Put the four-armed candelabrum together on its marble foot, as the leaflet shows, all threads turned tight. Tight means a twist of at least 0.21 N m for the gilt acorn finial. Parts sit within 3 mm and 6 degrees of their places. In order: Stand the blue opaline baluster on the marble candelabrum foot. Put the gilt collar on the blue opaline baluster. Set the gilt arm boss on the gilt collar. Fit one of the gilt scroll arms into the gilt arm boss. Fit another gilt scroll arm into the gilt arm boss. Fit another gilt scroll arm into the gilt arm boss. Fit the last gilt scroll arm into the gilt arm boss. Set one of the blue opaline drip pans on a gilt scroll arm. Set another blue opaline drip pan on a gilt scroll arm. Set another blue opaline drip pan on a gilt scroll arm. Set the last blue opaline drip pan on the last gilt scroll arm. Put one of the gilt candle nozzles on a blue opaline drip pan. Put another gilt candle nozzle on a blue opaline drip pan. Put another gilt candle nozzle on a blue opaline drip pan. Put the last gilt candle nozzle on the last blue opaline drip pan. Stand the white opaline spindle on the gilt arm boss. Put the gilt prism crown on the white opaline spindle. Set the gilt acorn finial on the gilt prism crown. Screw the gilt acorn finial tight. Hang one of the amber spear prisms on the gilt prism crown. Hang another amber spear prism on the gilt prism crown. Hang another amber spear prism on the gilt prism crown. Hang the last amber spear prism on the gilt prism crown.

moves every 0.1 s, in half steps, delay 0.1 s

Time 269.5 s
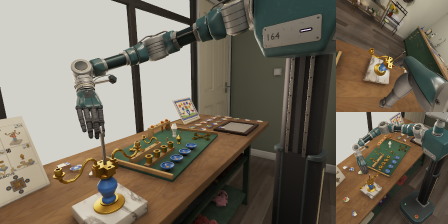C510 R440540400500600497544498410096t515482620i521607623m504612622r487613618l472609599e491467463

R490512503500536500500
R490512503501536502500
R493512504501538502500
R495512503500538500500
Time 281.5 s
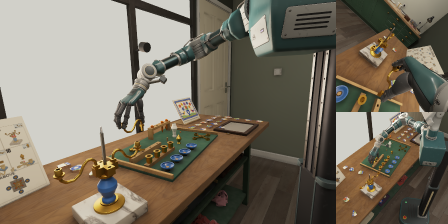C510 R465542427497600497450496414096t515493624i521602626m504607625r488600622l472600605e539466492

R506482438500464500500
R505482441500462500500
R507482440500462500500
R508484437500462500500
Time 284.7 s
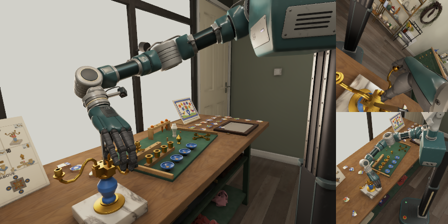C510 R467550363498600492578497438096t515493625i521602625m504608625r487600622l472600605e501480434

hold
hold
hold
R502500499
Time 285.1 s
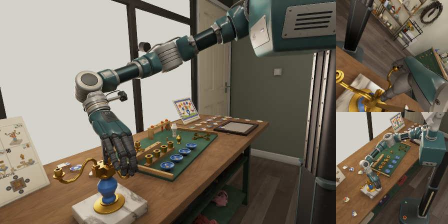C510 R467552363498600492578497438096t515493625i521602625m504608625r487600622l472600605e501480433

Rt499510502i499498501m502492501
Rt500503501i500499500m501497500
Rt500499500i500501500m500501500r500501500
Rt500499500m500501500r500502500l500501499
Rt500499499i499502499m500502499r500503500l500502499
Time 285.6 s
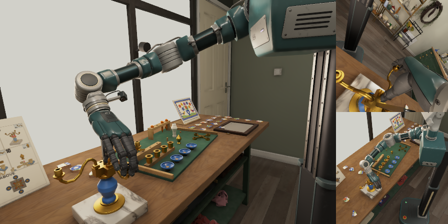C510 R467552363498600492578497437096t515491624i522604625m504610625r487601622l472600605e501480433

Rt500498499i499502499
Rm500501499
Rt500499500i500501500
Rt500498499m500498500r500504499l500503498
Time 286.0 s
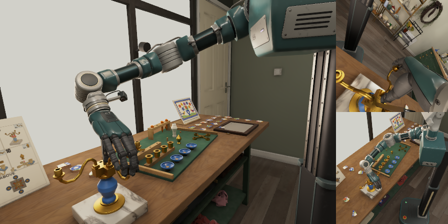C510 R467552363498600492578497437096t515490623i521606624m504611624r487603622l472602604e502480433

Rt500498500m500497501
Rt500497499i500501500r500504499l500503498
Rm500498501
Rm500498501
Rm500497501
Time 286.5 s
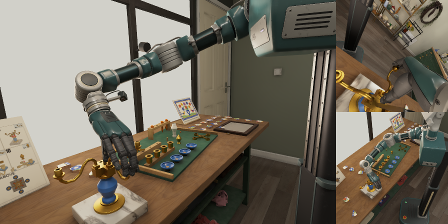C510 R467552363498600492578496438096t515488623i521605624m504609625r487608621l472602603e502480433

Rt501499500
hold
Rt501499500
Rm501497500
Rt500498499
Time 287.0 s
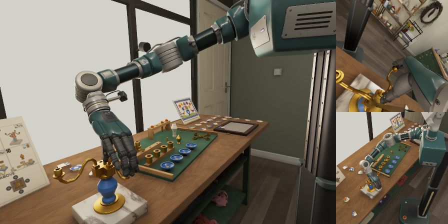C510 R467552363498600492578496438096t515488623i521605624m504608625r487608621l472603603e501480433

hold
R502500499
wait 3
Rm499498500
hold
hold
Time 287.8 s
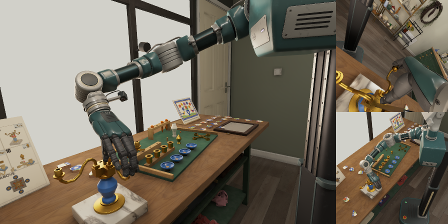C510 R467552363498600492578497437096t515487623i521605624m504607624r487608621l472603603e501480433

Rt500499500m500498501
Rt501500500
Rt501501500
hold
